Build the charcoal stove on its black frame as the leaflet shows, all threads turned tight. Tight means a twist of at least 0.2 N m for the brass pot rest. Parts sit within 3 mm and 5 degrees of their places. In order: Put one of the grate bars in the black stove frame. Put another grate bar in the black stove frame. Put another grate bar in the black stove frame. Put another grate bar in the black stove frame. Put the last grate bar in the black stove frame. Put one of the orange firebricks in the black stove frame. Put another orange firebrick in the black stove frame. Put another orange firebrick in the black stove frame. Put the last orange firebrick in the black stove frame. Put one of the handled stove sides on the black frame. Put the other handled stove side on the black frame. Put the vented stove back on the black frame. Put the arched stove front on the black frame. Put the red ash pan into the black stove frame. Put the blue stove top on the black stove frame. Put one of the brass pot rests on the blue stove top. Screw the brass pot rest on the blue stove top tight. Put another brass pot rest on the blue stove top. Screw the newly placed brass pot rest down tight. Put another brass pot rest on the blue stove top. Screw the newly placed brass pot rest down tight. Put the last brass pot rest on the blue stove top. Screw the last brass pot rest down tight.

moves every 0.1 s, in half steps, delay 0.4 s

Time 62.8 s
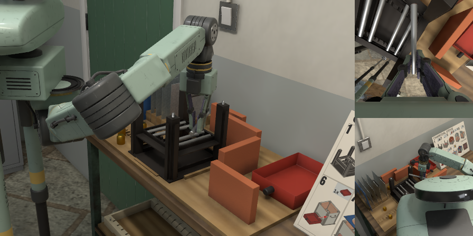C523 R516605498502600503592499461011e473565419

R460514529498536502500e519500517
R463522522498532504500e519506513
R475528514498522502500e515510507
R486528507500514502500
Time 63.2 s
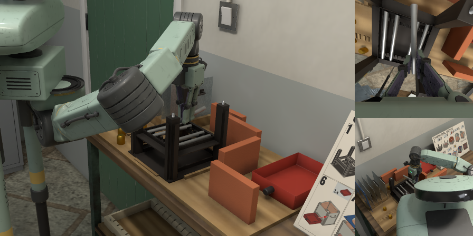C523 R509606511502600502578500437011e482564426

R494516502
R498506500500502500500
R500498500
hold
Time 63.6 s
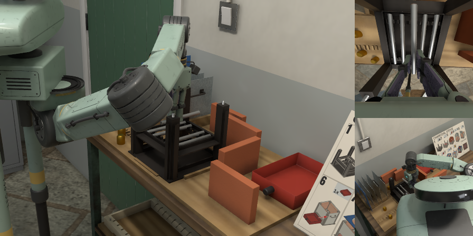C523 R501610516500600500562500421011e486565429

hold
hold
hold
R500518500
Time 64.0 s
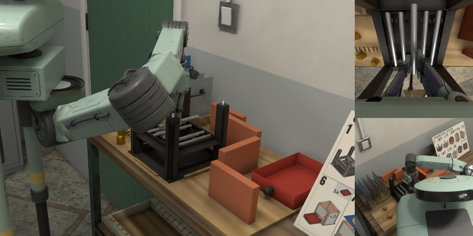C523 R501612516500600500559500420011e486565428

R498536500
R498542500
R500536500
R500528500
R500520500
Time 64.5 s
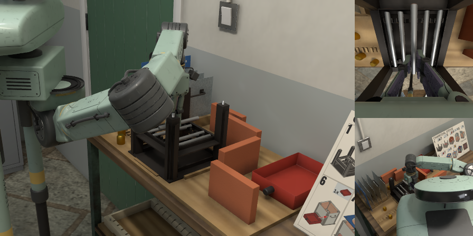C523 R501615516500600500559500420011e486566428

R498512500
hold
hold
R500500500500500500510
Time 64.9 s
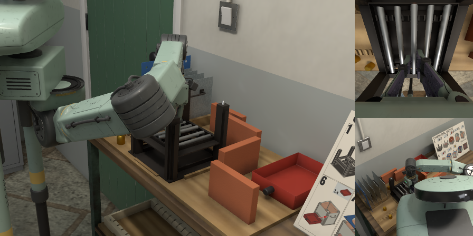C523 R500622517500600500560500420011e487568428

R500500500500500500506
hold
hold
hold
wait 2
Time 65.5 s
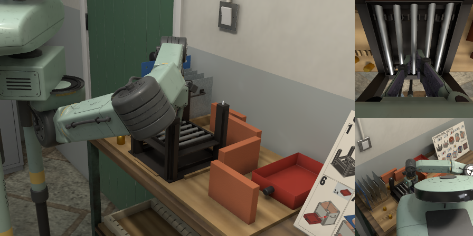C523 R500623517500600500560500420011e487569427

hold
R500474500
R500450500500500500525
R504438504500496500500
R513444507500488500500
